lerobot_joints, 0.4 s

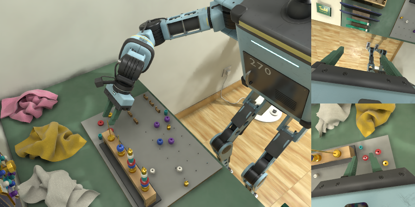R joints 91 42 -63 97 49 -79 -132, 637 -248 91, 51 1 -86, 1 -100 0, 36. L joints 24 128 29 119 134 -89 40, 356 325 352, 0 0 -100, 0 -100 0, 110. Torso joints 399. Base. Camera 821 311 743, -40 -57 -72, -82 57 0
{"right_j1.pos": 90.5, "right_j2.pos": 42.4, "right_j3.pos": -62.7, "right_j4.pos": 97.1, "right_j5.pos": 48.7, "right_j6.pos": -79.2, "right_j7.pos": -131.9, "right_grip.pos": 33, "left_j1.pos": 23.6, "left_j2.pos": 128.1, "left_j3.pos": 28.7, "left_j4.pos": 118.8, "left_j5.pos": 133.9, "left_j6.pos": -89.0, "left_j7.pos": 39.6, "left_grip.pos": 100, "t1.pos": 399.1, "forward.pos": 0.0, "left.pos": 0.0, "turn_left.pos": 0.0}

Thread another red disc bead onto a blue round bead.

{"right_j1.pos": 88.0, "right_j2.pos": 42.2, "right_j3.pos": -63.6, "right_j4.pos": 95.2, "right_j5.pos": 46.5, "right_j6.pos": -75.6, "right_j7.pos": -132.1, "right_grip.pos": 33, "left_j1.pos": 23.5, "left_j2.pos": 128.1, "left_j3.pos": 28.7, "left_j4.pos": 118.8, "left_j5.pos": 133.9, "left_j6.pos": -89.0, "left_j7.pos": 39.6, "left_grip.pos": 100, "t1.pos": 399.1, "forward.pos": 0.0, "left.pos": -0.2, "turn_left.pos": 0.0}
